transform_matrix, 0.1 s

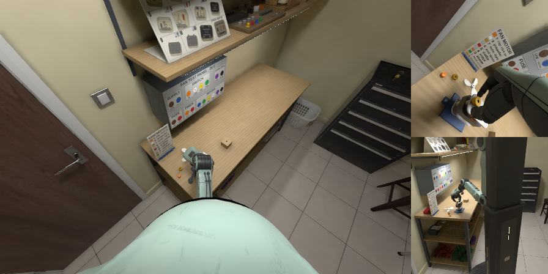R 552 102 140, 27 -22 -94, 63 78 0, 16, tips 19 32 149, 20 81 150, 8 52 84, -13 48 79. Base. Head 5 52. Camera 105 7 956, 61 5 -79, 9 -100 0
matrix: -0.732 0.625 0.272 0.552 0.587 0.780 -0.216 0.102 -0.347 0.001 -0.938 0.140; gripper: 0.016; thumb: 0.019 0.032 0.149; index: 0.020 0.081 0.150; middle: 0.008 0.052 0.084; ring: -0.013 0.048 0.079
base: 0.000 0.000 0.000
head: 0.087 0.908

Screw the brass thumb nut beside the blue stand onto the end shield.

matrix: -0.802 0.518 0.297 0.551 0.486 0.855 -0.179 0.102 -0.347 0.001 -0.938 0.141; thumb: 0.020 0.032 0.149; index: 0.021 0.081 0.150; middle: 0.008 0.052 0.087; ring: -0.013 0.048 0.080
head: 0.089 0.908
